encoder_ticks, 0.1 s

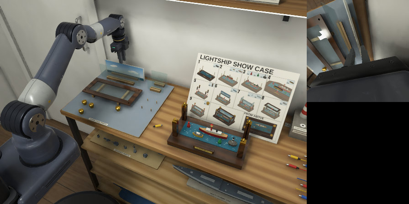R joints -5 71 28 0 81 -87, 719 58 123, 0 0 -100, 100 3 0, 21. Torso joints 575. Base. Camera -259 -724 877, 64 40 -66, 48 -88 -6
1991,2851,2371,2046,2971,1063,21,575,0,0,2048

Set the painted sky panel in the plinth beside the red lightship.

1991,2856,2376,2046,2962,1063,21,575,0,0,2048
